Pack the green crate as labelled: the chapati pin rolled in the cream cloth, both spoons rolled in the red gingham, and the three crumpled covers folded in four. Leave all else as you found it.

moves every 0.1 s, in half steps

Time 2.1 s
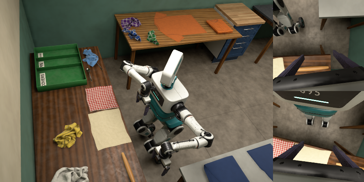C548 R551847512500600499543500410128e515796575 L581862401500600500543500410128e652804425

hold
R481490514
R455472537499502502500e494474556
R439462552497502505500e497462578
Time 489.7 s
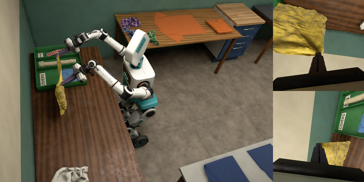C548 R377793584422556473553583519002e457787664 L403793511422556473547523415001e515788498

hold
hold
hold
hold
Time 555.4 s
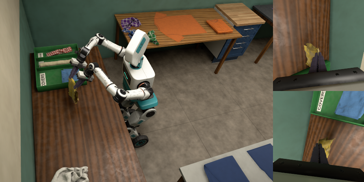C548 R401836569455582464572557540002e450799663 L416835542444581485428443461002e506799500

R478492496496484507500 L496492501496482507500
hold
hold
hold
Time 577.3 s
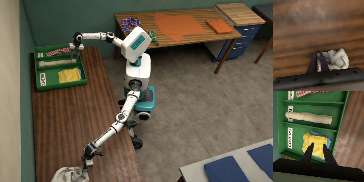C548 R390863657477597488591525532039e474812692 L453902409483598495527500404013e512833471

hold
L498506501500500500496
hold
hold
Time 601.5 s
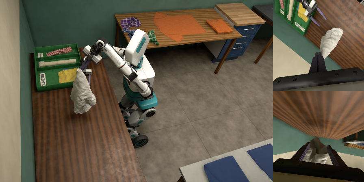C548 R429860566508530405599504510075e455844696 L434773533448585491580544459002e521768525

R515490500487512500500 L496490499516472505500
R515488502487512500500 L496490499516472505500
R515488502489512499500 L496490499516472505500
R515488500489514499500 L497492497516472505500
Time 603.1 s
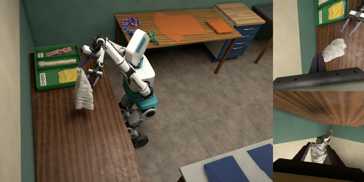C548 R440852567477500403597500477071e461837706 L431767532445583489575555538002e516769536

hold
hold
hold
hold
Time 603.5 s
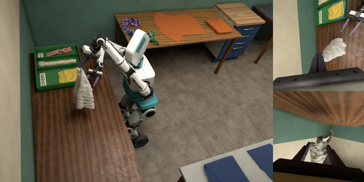C548 R440852567477500403597500477071e461837706 L431767532445583489575555538002e516769536

hold
hold
hold
hold
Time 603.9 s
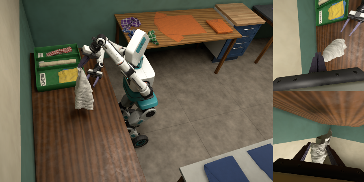C548 R440852567478500403597500478071e461837706 L431767532445583489575555538002e516769536

hold
hold
hold
hold
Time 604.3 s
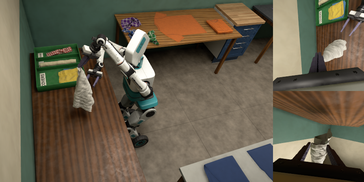C548 R440852567478500403597500478071e461837706 L431767532445583489575555538002e516769536

hold
hold
hold
hold
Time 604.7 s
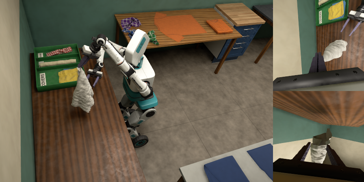C548 R440852567478500403597500478071e461837706 L431767532445583489575555538002e516769536

hold
hold
R508502479492504502496
R516504457483508505493
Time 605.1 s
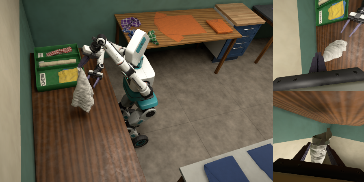C548 R441852563476495403597501476070e460838704 L431767532445583489575555538002e516769536

R520506450481508506500
R521504452481508506496
R521504452479510506500
R518504457481510506500
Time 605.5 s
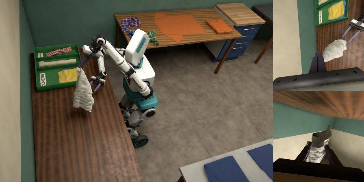C548 R445853552470479407595501469060e452849689 L431767532445583489575555538002e516769536

R513502473488506502500
hold
hold
hold
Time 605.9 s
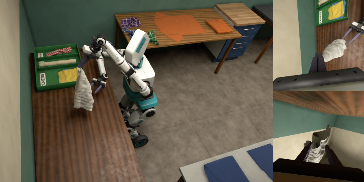C548 R446853550468476408594500467060e451854684 L431767532445583489575555538002e516769536

hold
hold
hold
hold
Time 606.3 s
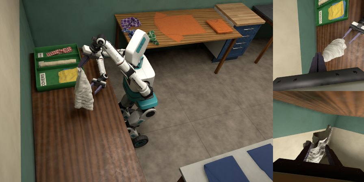C548 R446853550468476408594500467060e451853684 L431767532445583489575555538002e516769536

hold
hold
hold
hold
hold
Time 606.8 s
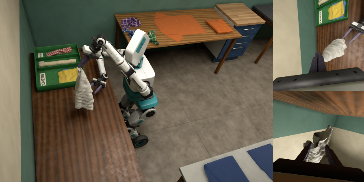C548 R446853550468476408594500467060e451853684 L431767532445583489575555538002e516769536

hold
hold
hold
hold
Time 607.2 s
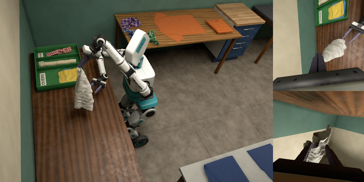C548 R446853550468476408594500467060e451853684 L431767532445583489575555538002e516769536

hold
hold
hold
hold
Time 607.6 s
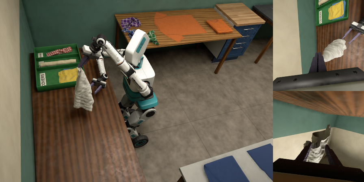C548 R446853550468476408594500467060e451853684 L431767532445583489575555538002e516769536

hold
hold
hold
hold
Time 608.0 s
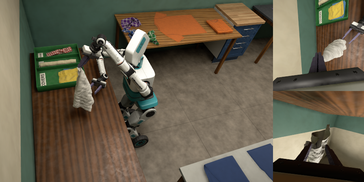C548 R446853550468476408594500467060e451853684 L431767532445583489575555538002e516769536

hold
hold
hold
hold
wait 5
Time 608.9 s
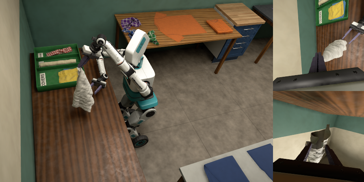C548 R446853550468476408594500467060e451853684 L431767532445583489575555538002e516769536

hold
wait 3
R488500495500492500500
R476500491500486500496
R472500490500486500500
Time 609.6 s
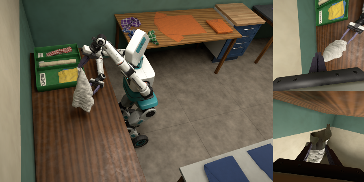C548 R443853549474476406596500474060e451853685 L431767532445583489575555538002e516769536

R472500492500486500494
R470500492500484500500
R472502490500486500500
R480500483500490500500
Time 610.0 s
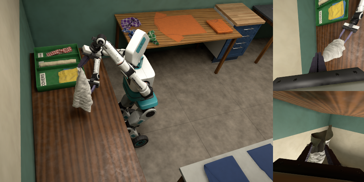C548 R437853547485476404599500484054e451851685 L431767532445583489575555538002e516769536

R489498478500494500500
R492496475498496501500
R492496475498496501497
R492496473500496500500
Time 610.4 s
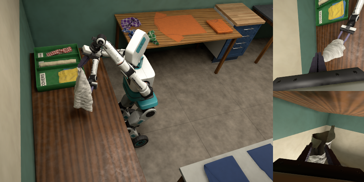C548 R435852541488475404599501488054e449851679 L431767532445583489575555538002e516769536

R492496473500496500500
R490498476498496499500
R491498478498496499500
R496498487500498500500
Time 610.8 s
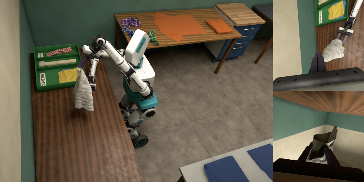C548 R433852536492474404600500491051e447850673 L431767532445583489575555538002e516769536

R499498496
hold
hold
hold
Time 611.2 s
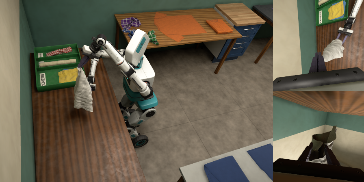C548 R433852536491474404600500491051e447849673 L431767532445583489575555538002e516769536

hold
hold
hold
hold
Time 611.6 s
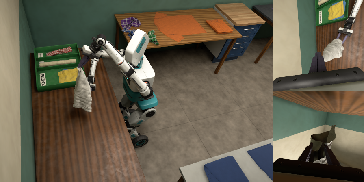C548 R433852536491474404600500491051e447849673 L431767532445583489575555538002e516769536

hold
hold
hold
hold
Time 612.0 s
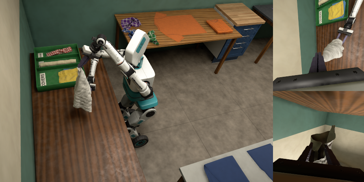C548 R433852536491474404600500491051e447849673 L431767532445583489575555538002e516769536

hold
hold
hold
hold
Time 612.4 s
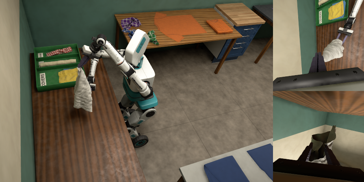C548 R433852536491474404600500491051e447849673 L431767532445583489575555538002e516769536

hold
hold
hold
hold
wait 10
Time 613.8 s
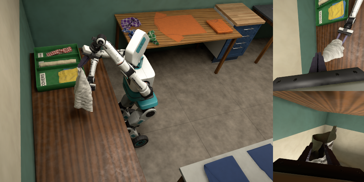C548 R433852536491474404600500491051e447849673 L431767532445583489575555538002e516769536

hold
hold
hold
hold
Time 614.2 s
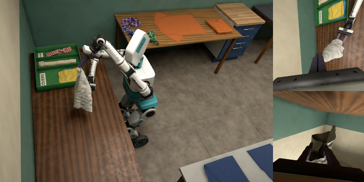C548 R433852536491474404600500491051e447849673 L431767532445583489575555538002e516769536

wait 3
R500502506
R498504513
R496504516
R498504513
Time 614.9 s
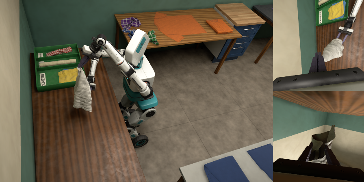C548 R432852538491474404600500491051e447849675 L431767532445583489575555538002e516769536

R492502509
R486500502e496484499
R483498499
R486498496
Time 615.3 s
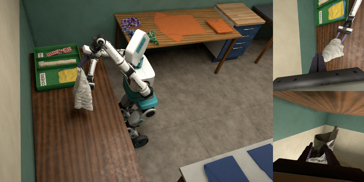C548 R430852539491474404600500491051e447847675 L431767532445583489575555538002e516769537

R492496488
R495494478
R499492475
R497492476
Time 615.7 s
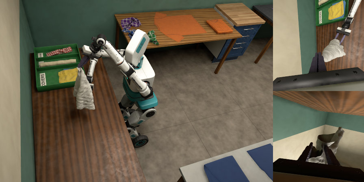C548 R429851535492474404600500491051e446847671 L431767532445583489575555538002e516769537

R496492474
R499492475
R504492480
R508494485
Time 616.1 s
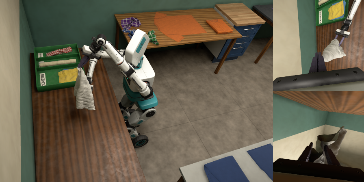C548 R429849530491474404600500491051e445847666 L431767532445583489575555538002e516769537

R508496485
R508494485
R508494485
R509494487
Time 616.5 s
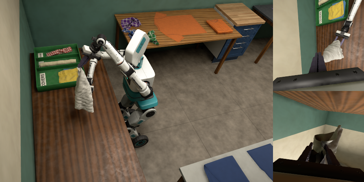C548 R430848527491474404600500491051e445849664 L431767532445583489575555538002e516769537

R507494488
R506494486
R504496486
R505496488
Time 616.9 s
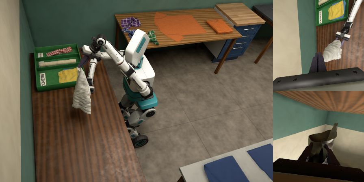C548 R432847523491474404600500491051e445849662 L431767532445583489575555538002e516769537

R502498493
Re498492494
Le501498504
hold
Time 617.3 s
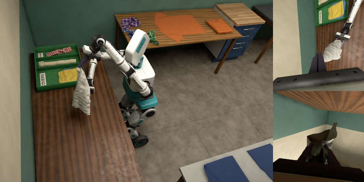C548 R432847522491474404600500491051e445849661 L431767532445583489575554538002e516769537

hold
hold
hold
hold
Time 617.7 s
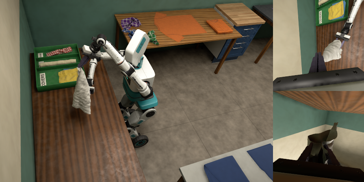C548 R432847523491474404600500491051e445849661 L431767532445583489575555538002e516769538

hold
hold
hold
hold
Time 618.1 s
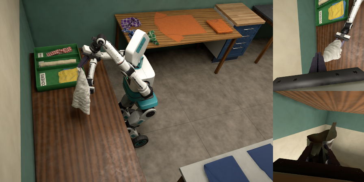C548 R432846523491474404600500491051e445849661 L431767532445583489575555538002e516769538

hold
hold
hold
hold
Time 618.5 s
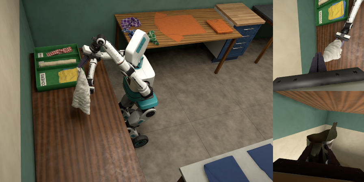C548 R432847523491474404600500491051e445849661 L431767532445583489575555538002e516769538

hold
hold
hold
hold
hold
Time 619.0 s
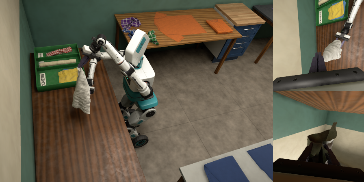C548 R432847523491474404600500491051e445849661 L431767532445583489575555538002e516769538

R499514502504498501500
R499528504508496500500
R498532507508496500500
R498534507508498500500
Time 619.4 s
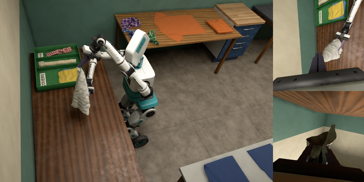C548 R432851524493479403600500493051e445847662 L431767532445583489575555538002e516769537

R498532507510498499500
R500532506510496499500
R494518506504494501500
R488508508500492500500
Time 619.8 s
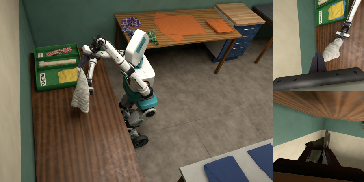C548 R431857525496484401600500496051e444845662 L431767532445583489575555538002e516769537

R486502508500492500500
R488500510502492499500
R495500506502494499500
R498502501500498500500
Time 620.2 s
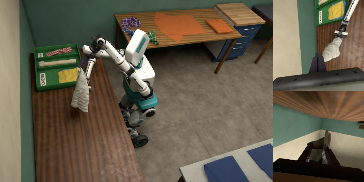C548 R428858527502485401600500502051e443840661 L431767532445583489575555538002e516769537

hold
R500500500
hold
hold
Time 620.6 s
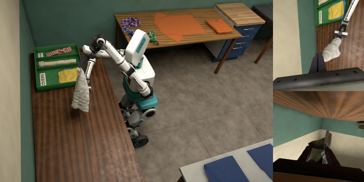C548 R429858527502484401600500502051e443840661 L431767532445583489575555538002e516769537

hold
hold
hold
hold
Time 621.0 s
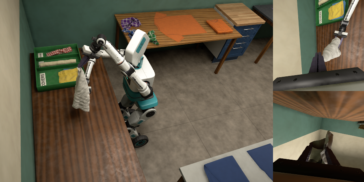C548 R429858527502484401600500502051e443840661 L431767532445583489575555538002e516769537

hold
hold
hold
hold
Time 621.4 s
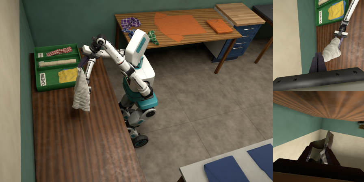C548 R429858527502484401600500502051e443840661 L431767532445583489575555538002e516769537

hold
hold
hold
hold
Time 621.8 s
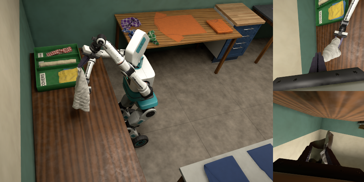C548 R428858527502484401600500502051e443840661 L431767532445583489575555538002e516769537

hold
hold
hold
hold
